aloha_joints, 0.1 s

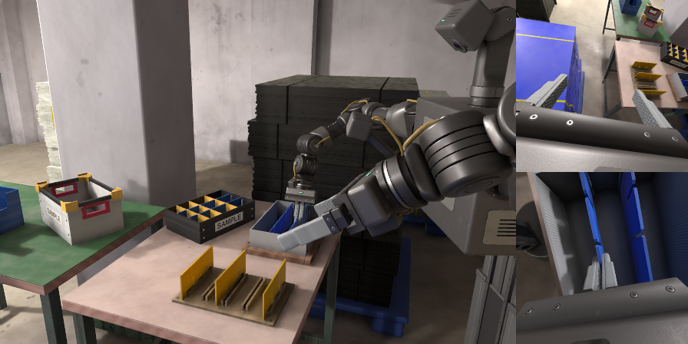R joints 74 80 -101 104 -49 8 -138, 404 -465 74, 13 37 -92, 94 -33 1, 3. L joints 74 87 -35 134 -67 6 -64, 464 388 456, 73 -39 -56, -48 -88 -1, 110. Torso joints 792. Camera 522 887 681, 2 -96 -30, -100 -2 0
[1.296, 1.518, -0.602, 2.337, -1.171, 0.100, -1.110, 1.00, 1.291, 1.392, -1.767, 1.815, -0.850, 0.141, -2.415, 0.03, 0.792]

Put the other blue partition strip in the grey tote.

[1.296, 1.517, -0.603, 2.336, -1.171, 0.099, -1.110, 1.00, 1.269, 1.382, -1.774, 1.799, -0.824, 0.136, -2.424, 0.00, 0.792]
